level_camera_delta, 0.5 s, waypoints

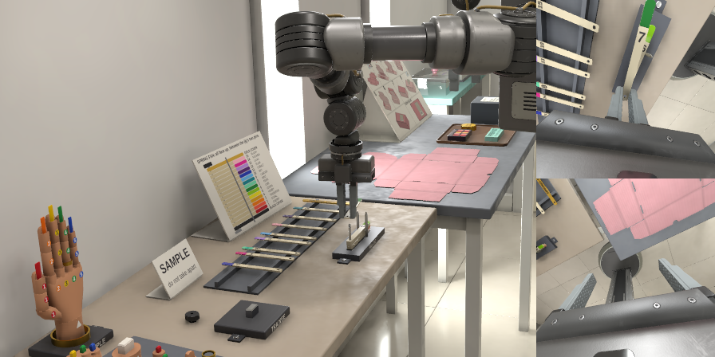R 456 369 2035, 0 100 0, 61 0 79, 110. L 137 573 1704, 0 100 0, 95 0 -30, 11. Camera 665, -2 28 96, 100 6 0

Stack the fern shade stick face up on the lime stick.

R500500500 L504506488500513500489
